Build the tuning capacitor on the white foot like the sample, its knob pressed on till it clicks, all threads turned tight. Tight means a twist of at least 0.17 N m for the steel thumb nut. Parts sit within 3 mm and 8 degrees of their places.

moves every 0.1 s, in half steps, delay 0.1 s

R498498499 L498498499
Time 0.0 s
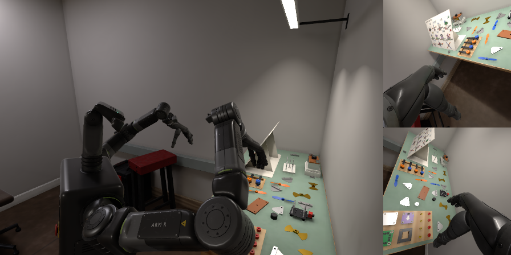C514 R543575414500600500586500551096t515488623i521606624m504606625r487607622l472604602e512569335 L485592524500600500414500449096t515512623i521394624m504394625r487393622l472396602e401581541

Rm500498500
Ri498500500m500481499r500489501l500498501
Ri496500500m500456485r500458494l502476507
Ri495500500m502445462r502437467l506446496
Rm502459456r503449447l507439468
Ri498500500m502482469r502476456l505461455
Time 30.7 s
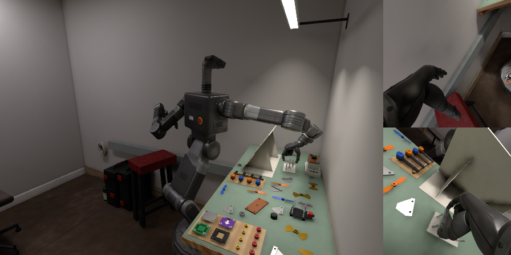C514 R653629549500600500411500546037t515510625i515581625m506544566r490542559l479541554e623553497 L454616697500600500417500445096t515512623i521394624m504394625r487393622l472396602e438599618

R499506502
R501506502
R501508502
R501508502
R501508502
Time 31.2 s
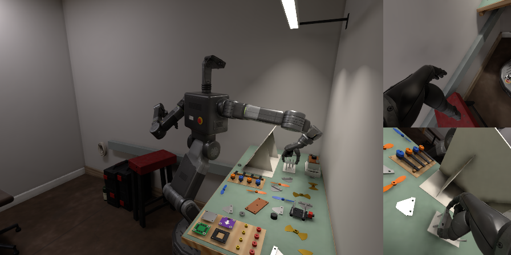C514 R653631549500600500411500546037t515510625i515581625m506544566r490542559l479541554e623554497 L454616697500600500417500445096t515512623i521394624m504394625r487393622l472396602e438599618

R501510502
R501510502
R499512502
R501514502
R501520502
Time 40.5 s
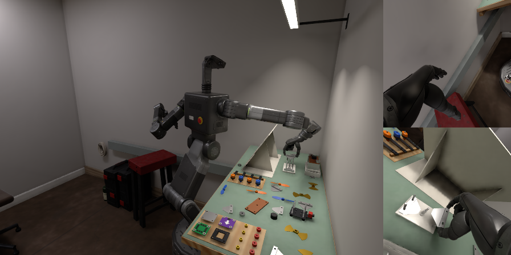C514 R665629572500600500411500546036t516512625i515583625m506544566r490541559l478540554e634557518 L454616697500600500417500445096t515512623i521394624m504394625r487393622l472396602e438599618

hold
R504500501500502500500
R504502501
R504506501
R501506502500502500500
R501508502
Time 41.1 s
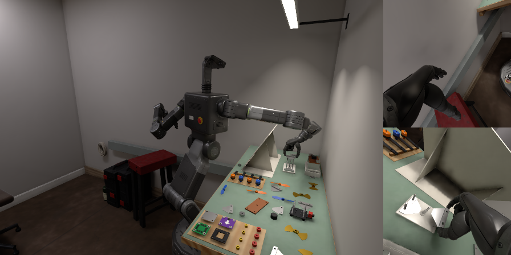C514 R666630572500600500412500547036t516512625i515583625m506544566r490541559l478540554e634557518 L454616697500600500417500445096t515512623i521394624m504394625r487393622l472396602e438599618

R501508502
R501508502
R501508502
R501510502
R502510501
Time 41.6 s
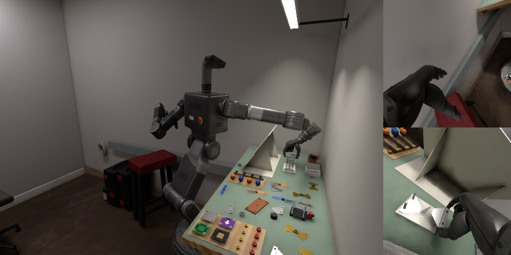C514 R666632572501600500412500547036t516512625i515583625m506544566r490541559l478540554e634558519 L454616697500600500417500445096t515512623i521394624m504394625r487393622l472396602e438599618

R502512501
R499514502
R499520502
R501524502
R501530502
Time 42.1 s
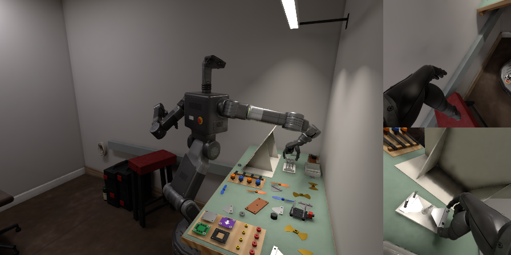C514 R666636572500600500412500547036t516512625i515583625m506544566r490541559l478540554e635560520 L454616697500600500417500445096t515512623i521394624m504394625r487393622l472396602e438599618

R501534502
R502532501
R502526501
R501518502
hold
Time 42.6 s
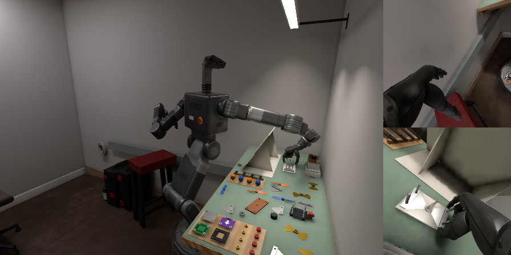C514 R666643572500600500412500547036t516512625i515583625m506544566r490541559l478540554e635564522 L454616697500600500417500445096t515512623i521394624m504394625r487393622l472396602e438599618

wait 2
Rt500504499i500496500
Rt500501500i500499500
Rt500499500i500501500
Rt500499500i500501500
Rt500498500i500502500
Rt500498500i500503500
Rt500498500
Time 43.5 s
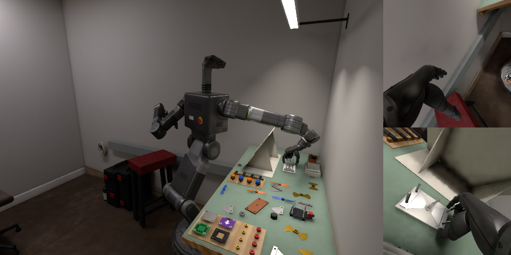C514 R666643572501600500412500547040t515510625i515586625m506544566r490541559l478540554e635564522 L454616697500600500417500445096t515512623i521394624m504394625r487393622l472396602e438599618

Rt500497500i500501500m500499504r500500502l500500502
Rm500499505l500500503
R500490500m500500506l500500503e504488499
R500474500m500500504r500500502l500500503
R501452502r500500502
